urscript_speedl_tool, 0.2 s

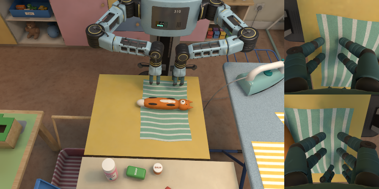R 67 958 785, 0 100 -1, 6 1 100, 20, tips 19 -18 130, 19 18 130, -19 18 130, -19 -18 130. L 197 984 800, 1 100 0, 1 0 -100, 26, tips 19 21 131, 19 -21 131, -19 -21 131, -19 21 131. Base. Camera 1795, 0 81 58, 100 0 0

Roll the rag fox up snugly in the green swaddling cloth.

speedl(in_tool([0.024, 0.045, 0.095, 0.01, -0.01, 0.02]), a=5) # right
rq_move(194) # right
set_thumb([0.000, -0.015, 0.005]) # right
set_index([0.000, 0.013, 0.006]) # right
set_middle([0.000, 0.018, 0.007]) # right
set_ring([0.000, -0.014, 0.007]) # right
speedl(in_tool([-0.006, -0.001, 0.039, 0.00, 0.00, 0.00]), a=5) # left
rq_move(194) # left
set_thumb([0.000, 0.000, 0.000]) # left
set_index([0.000, 0.000, 0.000]) # left
set_middle([0.000, 0.000, 0.000]) # left
set_ring([0.000, 0.000, 0.000]) # left
set_base([0.000, 0.000, 0.00])
